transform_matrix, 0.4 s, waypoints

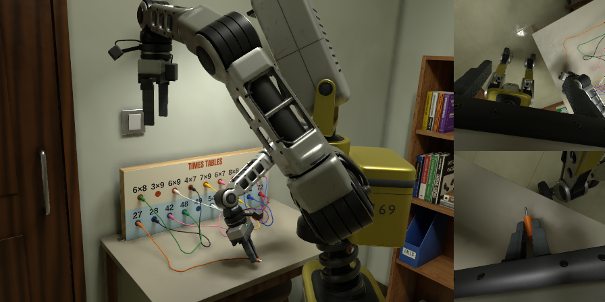R 170 -327 33, -45 9 -89, 20 98 0, 11. L 401 -43 523, 0 0 -100, 0 -100 0, 110. Base. Camera 176 805 668, 8 -97 -25, -100 -9 3
right matrix: -0.867 0.204 -0.455 0.170 0.180 0.979 0.095 -0.327 0.464 0.000 -0.886 0.033; gripper: 0.011
left matrix: 1.000 0.001 0.000 0.401 0.001 -1.000 0.000 -0.043 0.000 0.000 -1.000 0.523; gripper: 0.110
base: 0.000 0.000 0.000

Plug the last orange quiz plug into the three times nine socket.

right matrix: -0.692 0.622 -0.367 0.205 0.549 0.783 0.291 -0.335 0.468 0.000 -0.884 0.071; gripper: 0.000
left matrix: 1.000 0.001 0.000 0.401 0.001 -1.000 0.000 -0.042 0.000 0.000 -1.000 0.523
